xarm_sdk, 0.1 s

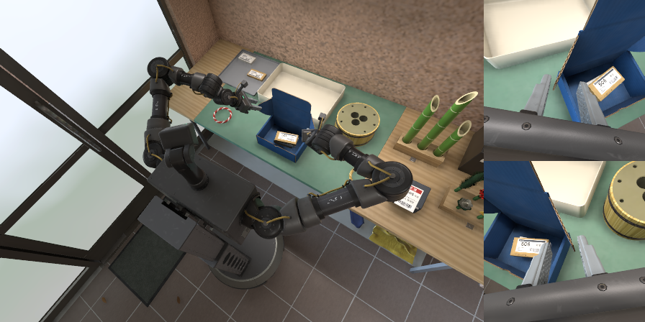R 546 -196 218, 62 33 -71, 48 -88 0, 38. L 561 113 217, 57 -40 -72, -57 -82 0, 38. Base. Camera -74 -412 1217, 30 37 -88, 53 -83 -17
right.set_servo_cartesian([545.5, -196.3, 217.8, 179.6, -44.5, 28.9])
right.set_gripper_position(294)
left.set_servo_cartesian([561.0, 113.1, 216.9, 180.0, -44.3, -34.8])
left.set_gripper_position(294)
base.move(0.0, 0.0, 0.0)

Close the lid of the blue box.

right.set_servo_cartesian([556.0, -220.3, 226.1, 180.1, -44.9, 46.2])
left.set_servo_cartesian([574.2, 136.0, 224.6, 179.6, -44.7, -52.1])
base.move(-0.1, 0.0, 0.0)
